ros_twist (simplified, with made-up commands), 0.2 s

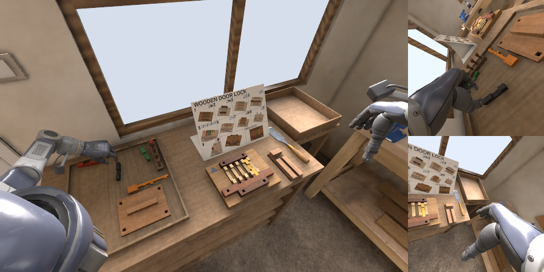R 524 -234 413, 0 -1 -100, 100 0 0, 96, tips 15 -12 123, 21 106 124, 4 106 125, -13 107 122, -28 104 102. L 413 584 90, 24 0 -97, -56 82 -14, 12, tips 15 -28 125, 15 -66 125, 6 -43 74, -10 -40 66, -21 -40 60. Base. Head 20 45. Camera 100 37 730, 67 23 -71, 34 -94 1

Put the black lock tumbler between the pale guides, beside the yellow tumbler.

right_twist: {linear: {x: 0.036, y: -0.022, z: -0.020}, angular: {x: 0.02, y: 0.03, z: 0.00}}
right_gripper: {position: 0.096}
right_thumb: {thumb_x: 0.000, thumb_y: 0.000, thumb_z: 0.000}
right_index: {index_x: 0.000, index_y: 0.000, index_z: 0.000}
right_middle: {middle_x: 0.000, middle_y: 0.000, middle_z: 0.000}
right_ring: {ring_x: 0.000, ring_y: 0.000, ring_z: 0.000}
right_little: {little_x: 0.000, little_y: 0.000, little_z: 0.000}
left_twist: {linear: {x: 0.026, y: -0.018, z: -0.001}, angular: {x: 0.02, y: 0.02, z: 0.00}}
left_gripper: {position: 0.012}
left_thumb: {thumb_x: 0.000, thumb_y: 0.000, thumb_z: 0.000}
left_index: {index_x: 0.000, index_y: 0.000, index_z: 0.000}
left_middle: {middle_x: 0.000, middle_y: 0.000, middle_z: 0.000}
left_ring: {ring_x: 0.000, ring_y: 0.000, ring_z: 0.000}
left_little: {little_x: 0.000, little_y: 0.000, little_z: 0.000}
cmd_vel: {linear: {x: 0.011, y: -0.009}, angular: {z: -0.01}}
head: {pan: 0.00, tilt: 0.00}
